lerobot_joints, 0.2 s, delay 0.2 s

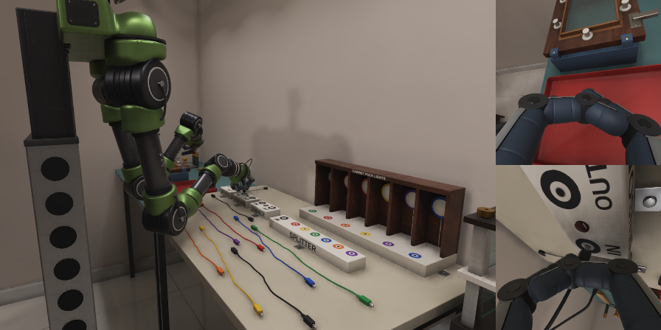R joints -39 6 105 144 46 71, 571 129 48, 49 49 -72, -87 26 -41, 0, tips 0 -8 144, 12 -22 97, -12 12 144. L joints 11 6 135 149 103 -57, 403 458 176, -25 78 -58, 92 0 -39, 0, tips 0 11 145, 12 21 98, -12 -25 146. Torso joints 552. Base. Camera -94 -1077 419, 48 86 -19, 87 -49 0
{"right_j1.pos": -39.1, "right_j2.pos": 6.3, "right_j3.pos": 105.1, "right_j4.pos": 143.5, "right_j5.pos": 46.2, "right_j6.pos": 70.7, "right_grip.pos": 0, "right_thumb_x.pos": 0.0, "right_thumb_y.pos": -7.6, "right_thumb_z.pos": 143.9, "right_index_x.pos": 11.5, "right_index_y.pos": -21.8, "right_index_z.pos": 97.4, "right_middle_x.pos": -11.5, "right_middle_y.pos": 12.2, "right_middle_z.pos": 143.7, "left_j1.pos": 11.3, "left_j2.pos": 5.6, "left_j3.pos": 135.5, "left_j4.pos": 148.6, "left_j5.pos": 102.7, "left_j6.pos": -57.3, "left_grip.pos": 0, "left_thumb_x.pos": 0.0, "left_thumb_y.pos": 10.5, "left_thumb_z.pos": 145.1, "left_index_x.pos": 11.5, "left_index_y.pos": 21.4, "left_index_z.pos": 97.5, "left_middle_x.pos": -11.5, "left_middle_y.pos": -24.6, "left_middle_z.pos": 146.5, "t1.pos": 552.0, "forward.pos": 0.0, "left.pos": 0.0, "turn_left.pos": 0.0}

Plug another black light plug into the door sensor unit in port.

{"right_j1.pos": -37.6, "right_j2.pos": 6.0, "right_j3.pos": 103.9, "right_j4.pos": 147.8, "right_j5.pos": 43.3, "right_j6.pos": 67.0, "right_grip.pos": 0, "right_thumb_x.pos": 0.0, "right_thumb_y.pos": 7.0, "right_thumb_z.pos": 137.0, "right_index_x.pos": 11.5, "right_index_y.pos": -22.0, "right_index_z.pos": 97.3, "right_middle_x.pos": -11.5, "right_middle_y.pos": -10.5, "right_middle_z.pos": 131.9, "left_j1.pos": 11.3, "left_j2.pos": 5.8, "left_j3.pos": 135.2, "left_j4.pos": 148.6, "left_j5.pos": 102.6, "left_j6.pos": -57.3, "left_grip.pos": 0, "left_thumb_x.pos": 0.0, "left_thumb_y.pos": 10.5, "left_thumb_z.pos": 145.6, "left_index_x.pos": 11.5, "left_index_y.pos": 21.7, "left_index_z.pos": 97.8, "left_middle_x.pos": -11.5, "left_middle_y.pos": -24.5, "left_middle_z.pos": 146.5, "t1.pos": 551.5, "forward.pos": -0.1, "left.pos": -0.2, "turn_left.pos": 0.0}
